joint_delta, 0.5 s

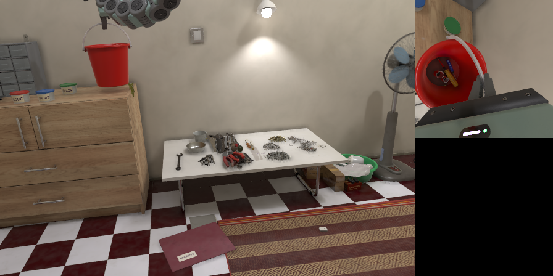R joints -19 16 -27 22 -56 -31 91, 718 396 1083, 68 20 -71, 67 21 71, 7. Torso joints 290. Base. Camera -1153 4 1065, 94 -7 -34, -9 -99 -6

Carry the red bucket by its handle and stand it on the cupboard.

R499513510463529518619493 B500500500
